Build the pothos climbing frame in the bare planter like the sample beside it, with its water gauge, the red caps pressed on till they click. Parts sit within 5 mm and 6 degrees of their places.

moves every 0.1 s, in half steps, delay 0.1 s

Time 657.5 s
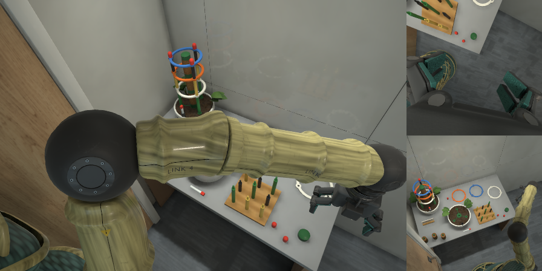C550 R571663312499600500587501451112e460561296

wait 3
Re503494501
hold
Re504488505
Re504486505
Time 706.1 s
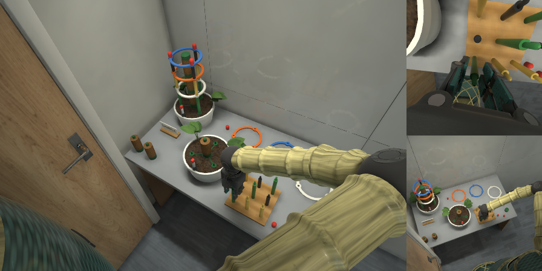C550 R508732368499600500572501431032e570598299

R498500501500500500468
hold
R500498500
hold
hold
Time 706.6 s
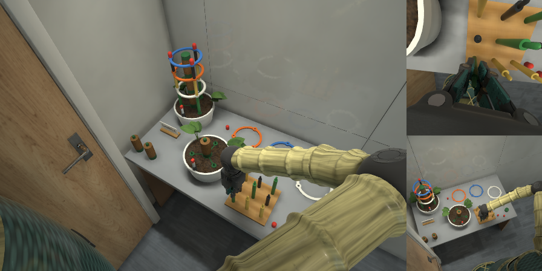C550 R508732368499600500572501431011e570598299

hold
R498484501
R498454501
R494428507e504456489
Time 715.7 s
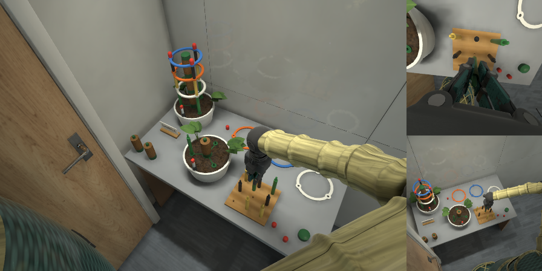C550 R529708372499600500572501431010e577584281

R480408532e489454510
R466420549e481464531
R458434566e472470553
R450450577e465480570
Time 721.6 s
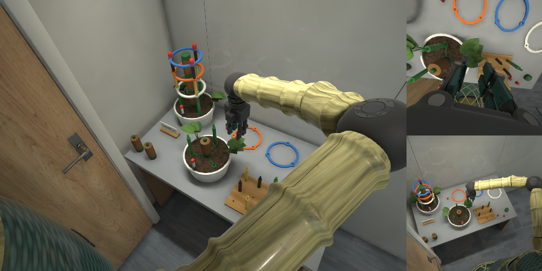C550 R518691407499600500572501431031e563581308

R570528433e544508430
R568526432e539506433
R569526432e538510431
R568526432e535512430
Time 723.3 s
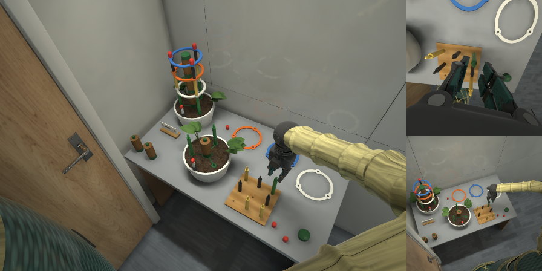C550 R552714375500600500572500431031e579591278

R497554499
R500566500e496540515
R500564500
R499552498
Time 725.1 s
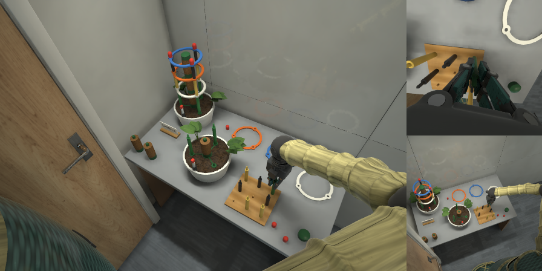C550 R551733375500600500572500431010e577600284

R500456500
R498428501e508464479
R495408503e509456472
R485406505e504454480
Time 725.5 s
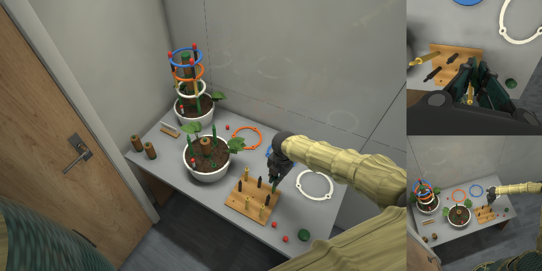C550 R551721375500600500572500430010e579592280

R472410511e498454492
R454424520e492458511
R434440529e485466529
R421456535e479476545
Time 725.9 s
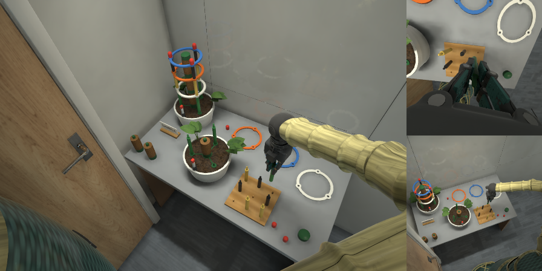C550 R544703378500600500572500431010e577583281

R413474537e477486553
R410486538e473492559
R408494539e467496566
R406498540e464496568
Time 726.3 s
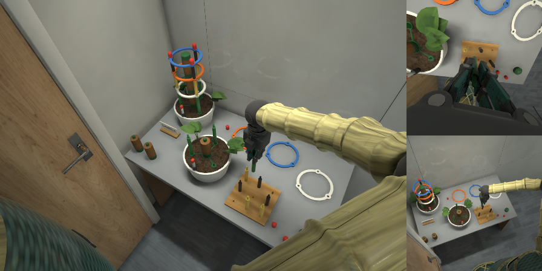C550 R524697387500600500572500431010e571581295

R403500539e460498570
R403500539e457500569
R406500540e455502568
R413506537e457508563
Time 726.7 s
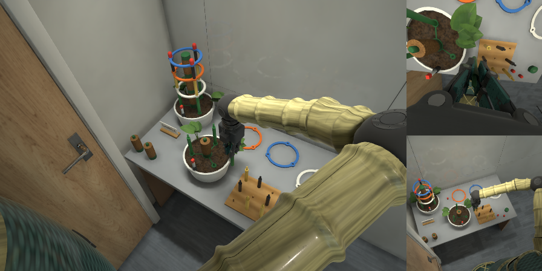C550 R503697395500600500572500431010e561581311

R424512532e461512554
R445520524
R472530511
R493526503
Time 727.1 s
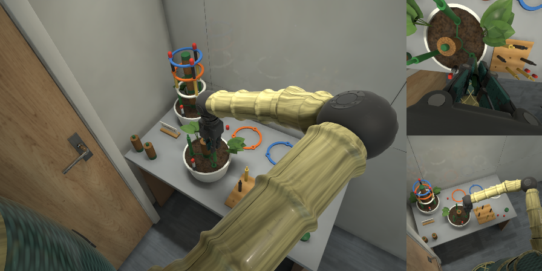C550 R489701402500600499572500431010e554584321

R500512500
hold
R499500498
hold
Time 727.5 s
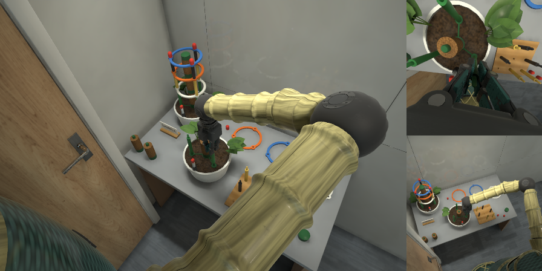C550 R488704402499600500572500431010e553585321

hold
hold
hold
R500500500
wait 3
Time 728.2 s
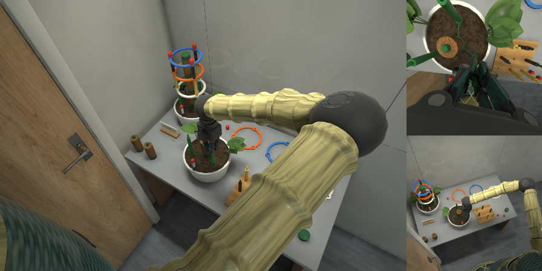C550 R489704402499600500572500431010e553585321

R500506500
R500514500
R500520500e501516502
R499522498e501520502
R499522498
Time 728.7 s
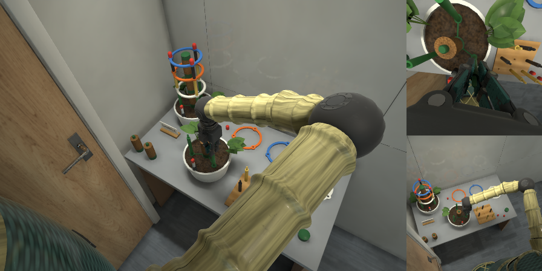C550 R489707402499600500572500431010e553588321

R500520500
hold
R498504501
hold
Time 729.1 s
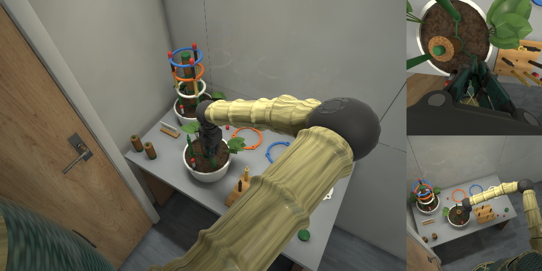C550 R489710402499600500572500431010e553589322

hold
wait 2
R500502500500500500523
hold
hold
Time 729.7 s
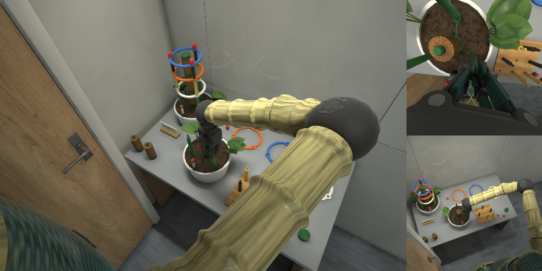C550 R489711402500600500572500431020e553589322

hold
R497494499
R497466499
R500436500e508464485
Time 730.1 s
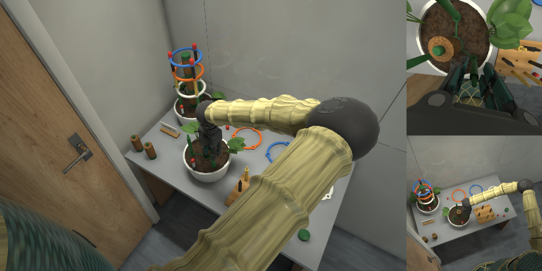C550 R488710401500600500572500431034e553587322

R500410500500498500500e513452476
R504402498500496500500e512448474
R521416499500492500500e518456467
R542444495498488501500
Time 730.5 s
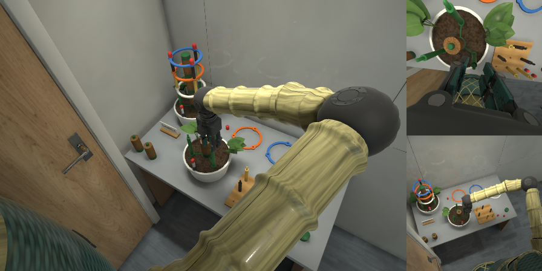C550 R490690402500600501574501432034e556577316

R571480491498484501500
R594512488500482500500e539514451
R602532487500482500500e539530452
R600538488500482500500e536530454
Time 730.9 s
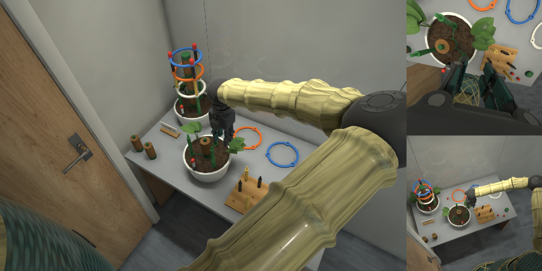C550 R507688399499600500581501442034e564578305

R597538489500482500500e529528462
R597540485499482498500e528528460
R598538487499484498500e526530461
R598538487500484500500
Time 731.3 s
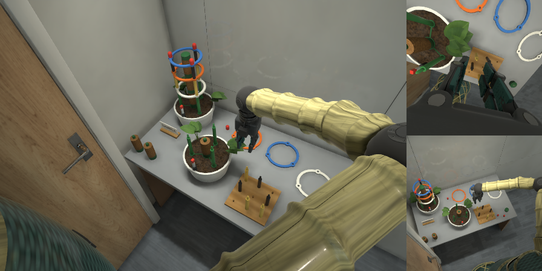C550 R529697397499600500589501454034e570585297

R598538487502482499500
R599538489502482499500e519530469
R596538488499482498500e517534470
R598540487499482498500e512530479
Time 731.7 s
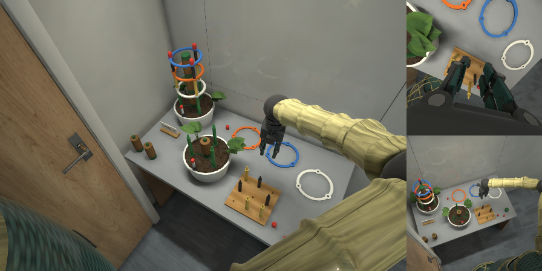C550 R551705394499600500594501466034e574592290

R597538489502482499500e511528477
R596538488502482499500e509530482
R595536486501484497500e508534485
R599536489501484497500e505532487
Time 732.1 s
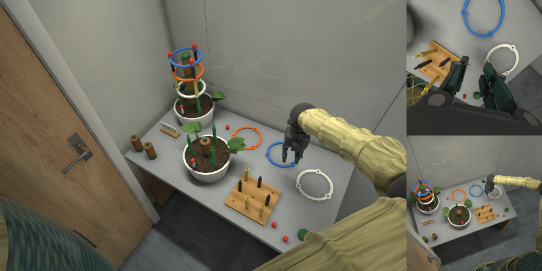C550 R573714391499600500598501480034e577599286

R599540489500482500500
R596538488500482500500
R596538488501482497500e498540501
R596538488501482497500e495548504
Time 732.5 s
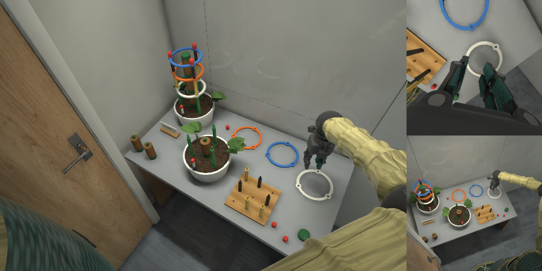C550 R595723388498600500600502493033e576607286

R592542489501484497500e491550513
R587550492501484497500e484554518
R559560494
R530566497
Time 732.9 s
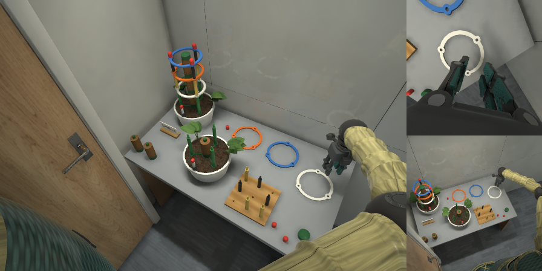C550 R615734386499600500600501505034e573620290

R509558500
R498544501
R496522502
R496506502500498500500
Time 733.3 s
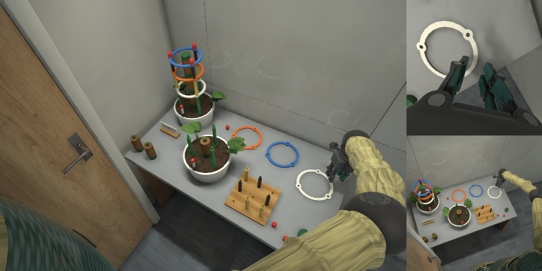C550 R617746385499600500600501505034e570627293

hold
hold
R498498501
hold
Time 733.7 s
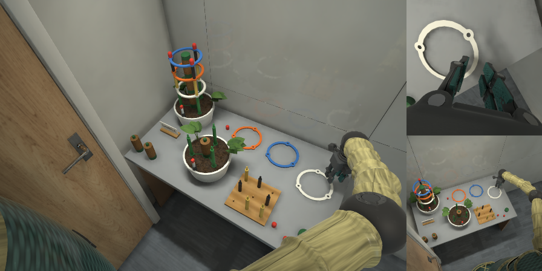C550 R617746385499600500600501506034e570627294

R498498501
hold
R496496502
hold
R500498500
hold
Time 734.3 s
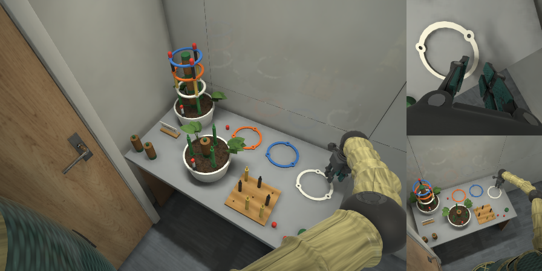C550 R617746386499600500600501506034e570627294

R498510501
R497528499500502500500
R497542499
R500544500e482538509
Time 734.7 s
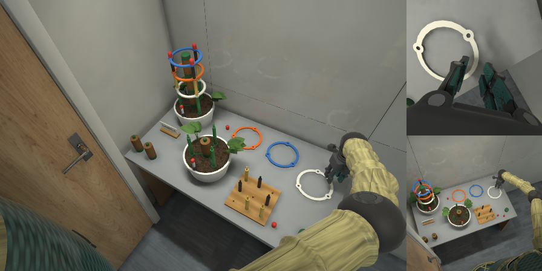C550 R617750386499600500600501505034e568631296

R500538500
R497530499
R498516501
hold
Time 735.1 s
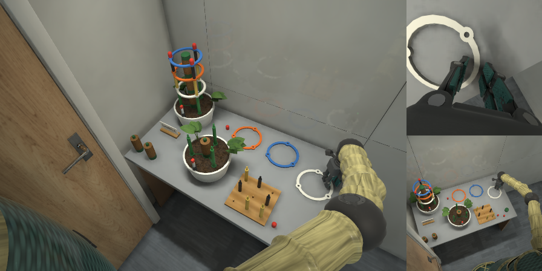C550 R617758386499600500600501505034e565637298

hold
R500498500
hold
R498500501500500500466
hold
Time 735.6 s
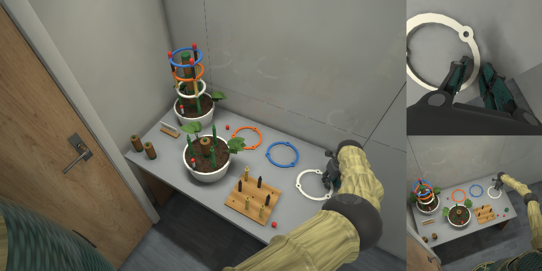C550 R617758386499600500600501505034e564637298

hold
hold
hold
hold
R500480500
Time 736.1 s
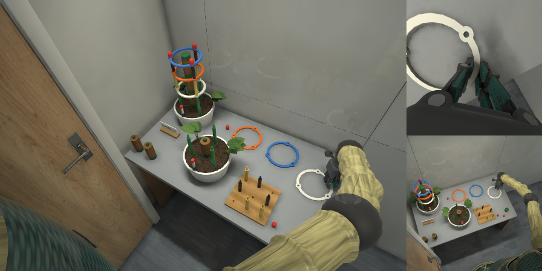C550 R617758386499600500600501505016e564637298

R500450500
R497422499500502500500
R489404501e536430463
R476398505500502500500e534426464
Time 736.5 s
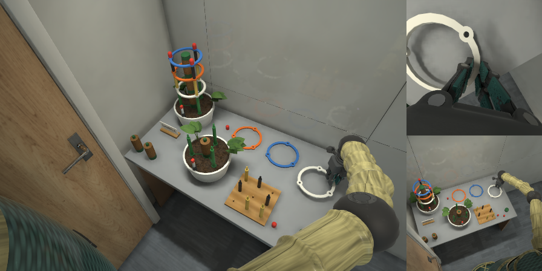C550 R617746386500600500600500505016e571625292

R459402511500504500500e527426469
R442414514e519436475
R429424518499502503500
R418436523499504503500
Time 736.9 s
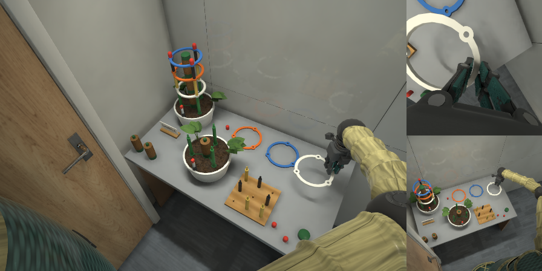C550 R607726388500600501600500503016e576609286

R408446526
R404454526498502501500e498466510
R404460526498502501500e496474511
R402462527499502503500
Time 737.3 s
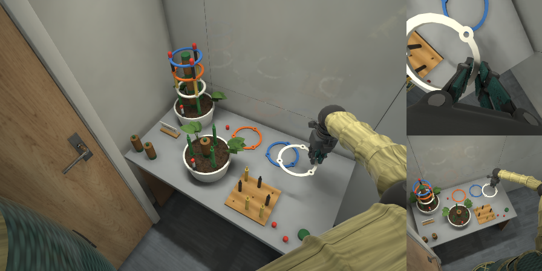C550 R587715393500600500600500501016e576600287

R402462527499504503500
R401464525e488474526
R402462527500502500500e487476524
R402462527e486478527
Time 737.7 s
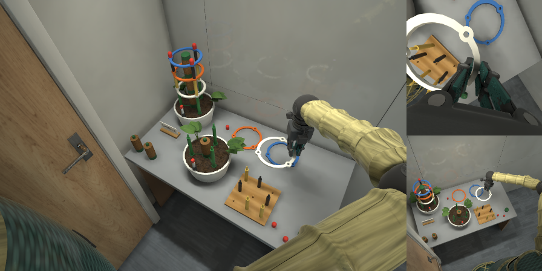C550 R565706399500600500600500498016e573593293

R404462526499502503500e483478530
R402462527499504503500e479472534
R404464526500504500500e479478534
R402462527500502500500
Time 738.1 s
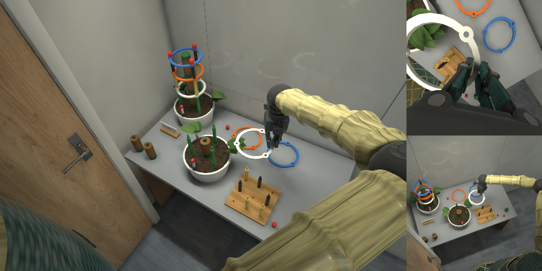C550 R544698405499600500600501496016e569588300

R402462527501502502500
R403464524e471476541
R403462524498502501500e469480541
R404466526498504501500e466486545
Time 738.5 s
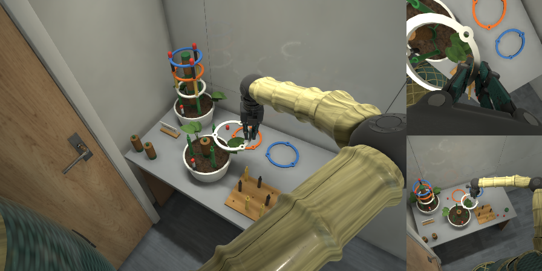C550 R522690410499600500600501495016e562582310

R402472527e462484547
R409492523500502500500e462494547
R429520518500502500500e467510542
R455540513501502502500e479524530
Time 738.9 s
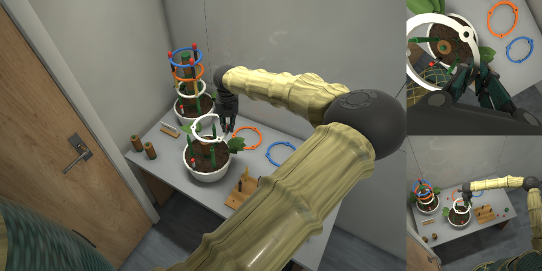C550 R502686416500600499600500492016e554581320

R480544505
R496532500
R500514500
hold
